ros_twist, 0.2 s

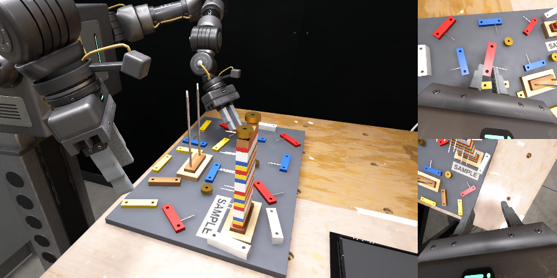R 425 -348 218, 27 13 -95, 44 -90 0, 60. L 531 111 82, 53 -34 -78, -54 -84 0, 19. Base. Camera 612 -628 436, -19 86 -48, 98 21 -1

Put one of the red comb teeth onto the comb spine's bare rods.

right_twist: {linear: {x: 0.000, y: 0.000, z: 0.000}, angular: {x: 0.00, y: 0.00, z: 0.00}}
right_gripper: {position: 0.060}
left_twist: {linear: {x: -0.185, y: -0.015, z: 0.188}, angular: {x: 0.01, y: 0.00, z: -1.26}}
left_gripper: {position: 0.009}
cmd_vel: {linear: {x: 0.000, y: 0.000}, angular: {z: 0.00}}
